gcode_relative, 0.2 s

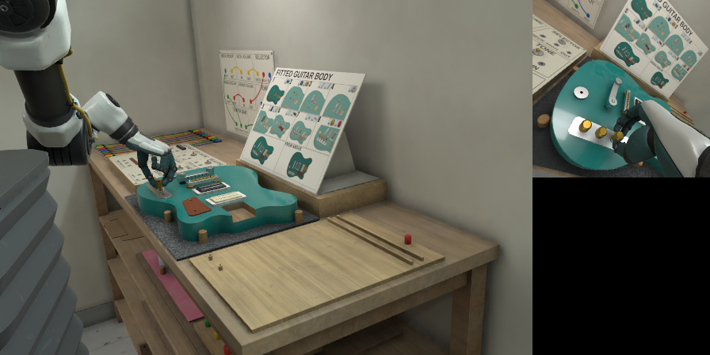R 585 -249 922, 0 0 -100, 18 -98 0, 10, tips 14 34 124, 24 60 125, 7 60 125, -10 43 56, -22 42 51. Base. Camera -605 -383 1272, 95 -11 -30, -14 -99 -7

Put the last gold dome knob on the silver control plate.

G91 G1 X-0.4 Y0.5 Z-0.8 A-0.3 B-0.6 C0.0 S0.0
